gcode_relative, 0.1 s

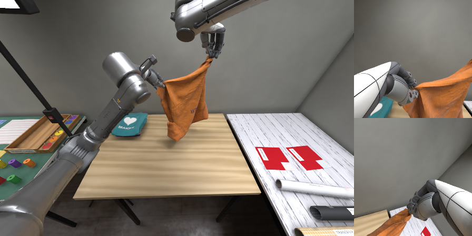R 730 -164 528, 17 -21 -96, 61 -74 27, 0, tips 19 52 132, 26 59 137, 7 54 134, -11 52 131. L 677 50 415, 31 -56 -77, -94 -29 -17, 0, tips 18 -46 133, 25 -62 136, 7 -61 135, -11 -55 132. Base. Camera 142 -2 676, 76 -2 -65, -3 -100 0

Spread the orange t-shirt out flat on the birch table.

T1 G91 G1 X1.1 Y-3.2 Z-1.7
T2 G91 G1 X4.4 Y-0.2 Z5.1 A1.4 B-0.6 C-1.1 S0.0
